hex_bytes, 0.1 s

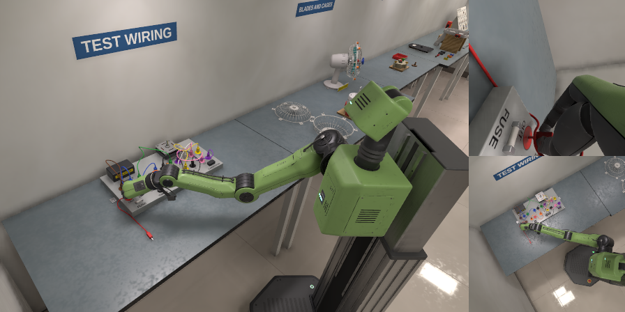R -341 898 884, -48 71 51, -80 -11 -59, 0, tips 15 35 124, 17 55 126, 6 45 63, -10 43 56. Base. Camera 957, 5 61 79, 100 -9 0

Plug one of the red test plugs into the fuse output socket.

8177F880F7F17E07E4FFF800800800800800800800800800800800800800800800
